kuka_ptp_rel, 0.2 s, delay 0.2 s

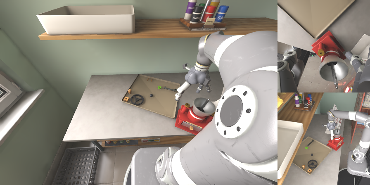R joints 25 -7 1 113 -28 89 22, 403 -159 1064, -3 -3 -100, 33 -94 2, 128, tips 0 -77 176, 30 121 160, 0 74 178, -30 121 160. Torso joints 635. Base. Camera 19 154 1504, 68 -3 -73, -4 -100 0

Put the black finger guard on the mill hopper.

PTP_REL {A1 -2.54, A2 2.54, A3 3.12, A4 0.24, A5 1.09, A6 -2.73, A7 12.07}
GRIP(113.0)
SET_thumb({thumb_x 0.0, thumb_y 3.3, thumb_z 0.6})
SET_middle({middle_x 0.0, middle_y -5.2, middle_z 0.9})
SET_ring({ring_x 0.0, ring_y -1.2, ring_z 0.6})
